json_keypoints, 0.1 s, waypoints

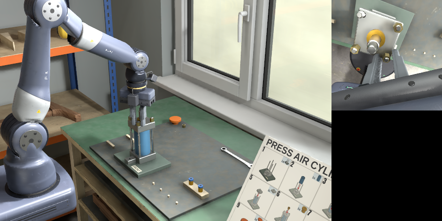R 446 -1 194, 0 0 -100, 57 -82 0, 23. Base. Camera -233 -1166 826, 52 76 -40, 82 -57 -2
{"arm": {"points": [445.9, -0.9, 313.6, 433.7, 17.0, 193.6, 458.1, -18.4, 193.6]}, "base": [0.0, 0.0, 0.000]}

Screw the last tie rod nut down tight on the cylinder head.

{"arm": {"points": [450.8, 3.1, 378.1, 433.1, 15.4, 258.1, 466.0, -12.3, 258.1]}, "base": [0.5, -0.4, 0.001]}
